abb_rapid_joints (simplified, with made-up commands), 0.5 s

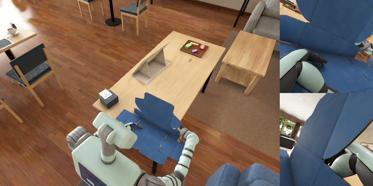R joints 41 21 -2 75 122 -81 -25, 574 -92 62, -6 78 -62, 53 55 65, 0, tips 12 42 101, 20 38 104, 3 42 105. L joints 3 18 -8 119 87 -58 43, 412 81 21, -8 -95 -29, -100 7 4, 78, tips 12 7 104, 18 -84 106, 3 -84 105. Torso joints 176. Base. Camera -91 -295 1195, 54 37 -76, 57 -82 -1
T_ROB_R: MoveAbsJ [41.0,20.5,-1.6,74.6,122.2,-80.5,-24.6], v10, fine, tool0;
T_ROB_R: g_MoveTo 0.0;
T_ROB_R: Set_thumb [11.8,42.0,101.4];
T_ROB_R: Set_index [19.8,38.1,104.0];
T_ROB_R: Set_middle [3.1,42.4,104.9];
T_ROB_L: MoveAbsJ [2.6,18.4,-7.7,118.6,86.7,-57.7,43.2], v10, fine, tool0;
T_ROB_L: g_MoveTo 78.0;
T_ROB_L: Set_thumb [12.5,6.6,104.1];
T_ROB_L: Set_index [17.5,-84.1,105.9];
T_ROB_L: Set_middle [3.1,-83.9,105.3];
Set_torso [176.2];
Set_base [0.0,0.0,0.0];

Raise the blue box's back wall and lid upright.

T_ROB_R: MoveAbsJ [41.6,20.4,-1.6,73.7,122.2,-80.5,-24.9], v10, fine, tool0;
T_ROB_R: Set_thumb [11.6,39.3,102.3];
T_ROB_R: Set_index [18.2,39.3,104.1];
T_ROB_R: Set_middle [2.9,41.5,104.9];
T_ROB_L: MoveAbsJ [3.0,18.7,-8.2,117.7,85.9,-58.6,45.4], v20, fine, tool0;
T_ROB_L: g_MoveTo 80.3;
T_ROB_L: Set_thumb [12.7,6.5,104.1];
T_ROB_L: Set_index [17.4,-85.6,104.9];
T_ROB_L: Set_middle [-9.9,-90.9,104.3];
